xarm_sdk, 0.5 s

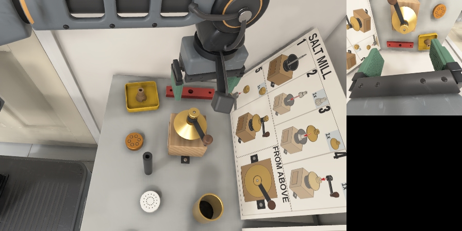R 669 159 1029, 0 0 -100, -96 -26 0, 94. Camera 596 -111 1380, 5 49 -87, 100 5 8
arm.set_servo_cartesian([668.7, 159.0, 1029.3, -179.9, -0.3, -74.8])
arm.set_gripper_position(847)

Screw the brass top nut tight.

arm.set_servo_cartesian([668.7, 159.1, 1039.9, -180.1, -0.3, -74.8])
